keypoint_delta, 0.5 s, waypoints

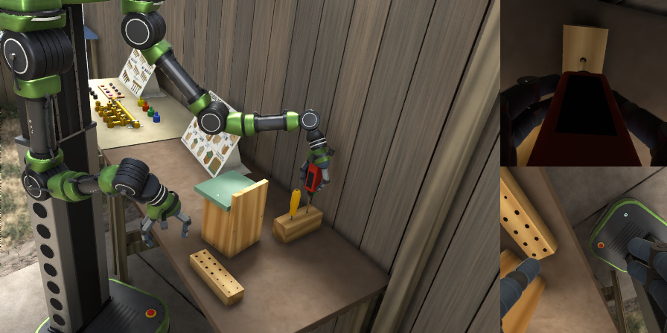R -156 743 896, 6 99 12, -96 9 -28, 79, tips 0 -49 145, 12 48 147, -12 48 147. L 310 735 1246, 0 100 0, 63 0 -78, 35, tips 0 25 144, 12 -27 146, -12 -26 146. Base. Camera 1781, 5 48 88, 99 -11 0

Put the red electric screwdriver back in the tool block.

R500500500504499501495500499t500500500i500500500m500499500 L500545500490499512509499489t500460477i500534487m500535485 B500500500
